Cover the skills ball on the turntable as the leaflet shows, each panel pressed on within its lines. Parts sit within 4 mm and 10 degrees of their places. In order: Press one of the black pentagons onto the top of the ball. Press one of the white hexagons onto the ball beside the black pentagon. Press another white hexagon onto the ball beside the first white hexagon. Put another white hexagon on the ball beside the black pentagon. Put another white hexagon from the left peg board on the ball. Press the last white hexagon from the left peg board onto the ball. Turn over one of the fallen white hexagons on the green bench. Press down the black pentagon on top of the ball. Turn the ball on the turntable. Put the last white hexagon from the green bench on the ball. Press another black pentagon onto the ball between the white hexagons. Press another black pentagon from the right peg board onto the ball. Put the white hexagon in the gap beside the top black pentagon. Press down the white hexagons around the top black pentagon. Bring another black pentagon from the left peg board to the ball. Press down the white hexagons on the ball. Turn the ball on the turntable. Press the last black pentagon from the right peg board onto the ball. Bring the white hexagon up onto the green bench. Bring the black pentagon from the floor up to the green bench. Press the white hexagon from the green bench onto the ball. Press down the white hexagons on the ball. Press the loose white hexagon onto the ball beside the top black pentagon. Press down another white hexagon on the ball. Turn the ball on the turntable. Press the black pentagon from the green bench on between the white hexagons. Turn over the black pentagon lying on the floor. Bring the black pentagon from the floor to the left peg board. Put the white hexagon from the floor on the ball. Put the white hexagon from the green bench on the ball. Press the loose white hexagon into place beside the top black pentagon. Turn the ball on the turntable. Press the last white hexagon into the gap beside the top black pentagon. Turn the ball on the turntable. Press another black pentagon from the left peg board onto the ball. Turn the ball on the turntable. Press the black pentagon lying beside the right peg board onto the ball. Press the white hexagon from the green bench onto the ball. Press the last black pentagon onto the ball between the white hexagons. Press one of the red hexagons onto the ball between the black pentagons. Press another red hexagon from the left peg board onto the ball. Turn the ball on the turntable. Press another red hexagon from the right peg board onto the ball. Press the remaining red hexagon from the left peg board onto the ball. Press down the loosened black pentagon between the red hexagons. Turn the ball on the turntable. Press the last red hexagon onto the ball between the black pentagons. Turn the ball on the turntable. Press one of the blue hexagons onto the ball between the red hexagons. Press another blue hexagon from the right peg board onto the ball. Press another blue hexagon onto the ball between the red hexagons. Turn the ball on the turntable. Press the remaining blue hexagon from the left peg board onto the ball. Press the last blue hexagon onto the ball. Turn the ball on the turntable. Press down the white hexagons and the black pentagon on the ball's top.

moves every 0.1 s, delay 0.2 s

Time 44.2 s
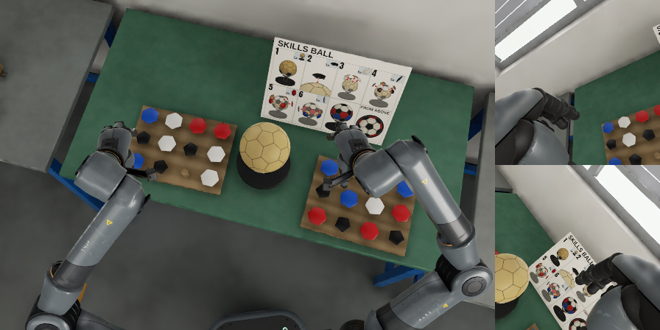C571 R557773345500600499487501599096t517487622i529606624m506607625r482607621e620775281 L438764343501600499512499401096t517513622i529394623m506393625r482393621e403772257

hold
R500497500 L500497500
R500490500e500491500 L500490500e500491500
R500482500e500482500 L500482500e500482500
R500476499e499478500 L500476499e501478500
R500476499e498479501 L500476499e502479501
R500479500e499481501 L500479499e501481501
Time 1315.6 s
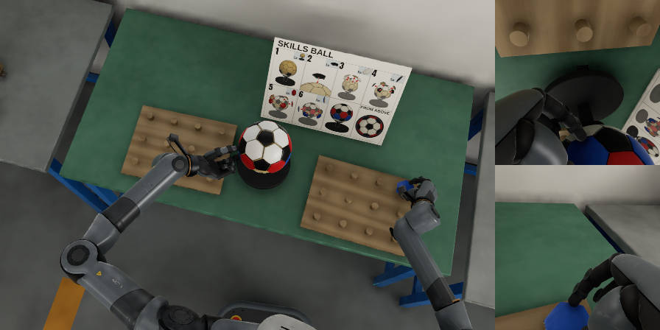C571 R630881358472591531582505558021t516521623i526571625m506545563r486543556e638828239 L496852378592486536477405520021t517480623i526428625m506456575r487459567e405805290

Rt501506499i499494499 L508500501499501501500
Rt501505499i499495499m500500501r500500501 L508499501499501503500i501492501
Rm500499502r500499502 L508499501500501504500
L509499501500501503500t499501500i500495500
Rt501507499i499493499 Li500504499
Rt501508499i499492498 Li500506499
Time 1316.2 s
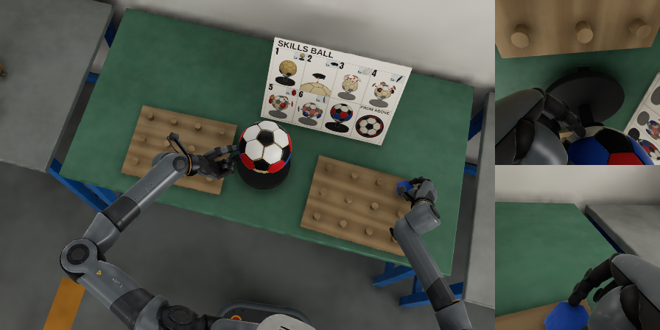C571 R631881358472591531582505558021t516521623i526571625m506545564r486542557e638828239 L496852378593488535480404521025t517481623i526422626m506456575r487459567e405804291

Rm500501499r500501499 L509499501
R501502501t501507499i499493498 L507499500
L506500500500500499500
Rt501508499 L504501500500500496500t498499501
Rt501511498i499490498m500500499 L502501500500500495500
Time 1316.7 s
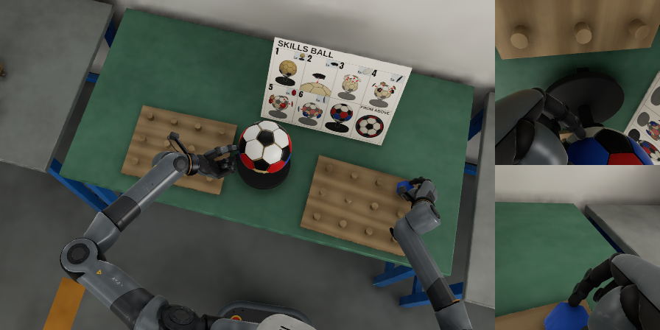C571 R631881358472591531582505557021t516521623i526571625m506545565r486543557e638828239 L496852378593488535480404521023t517481623i526426625m506456575r487459567e405803291

Rt501513497i499488497 L500501499500500496500
R502502500t502515497i499486497r500500499 L500501499
R501502500t502517496i499485496 L498501499501500499500
Rt502519496i499483495
R500502500t502518496i499484495
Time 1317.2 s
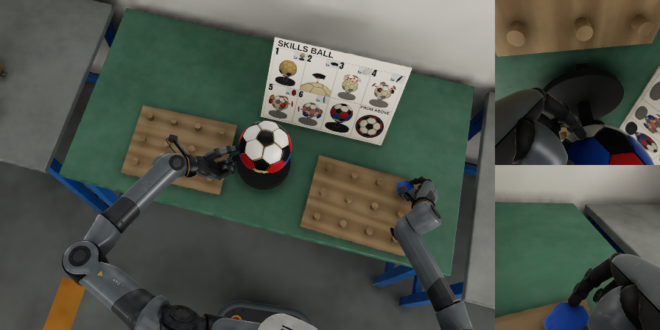C571 R631881358472591531582505557021t516520623i526570625m506545564r486543557e638828239 L496853378592482535473406520023t517481624i526427625m506456575r487459567e405807290

Rt502516497i499485496 Lt501500499
Ri499486496
Rt502515497i499487496 Lt501500500
Rt502514498i499488497
Rt502513498 L500501501
L501501501
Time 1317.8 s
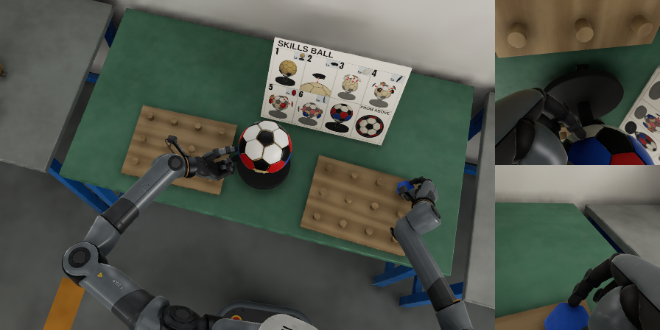C571 R631881358472591531582505557021t515520623i526570625m506545564r486543556e638828239 L495853378591481535472406520022t517480624i526427625m506456575r487459567e405807289

R501502500i499489497
Rt502512498
Rt502511498i499490498
hold
R500501500
R500499500i499491498 L498501500
R500495500t502510498i499492498 L496501500
R499490500t502507499i500494499 L495501499
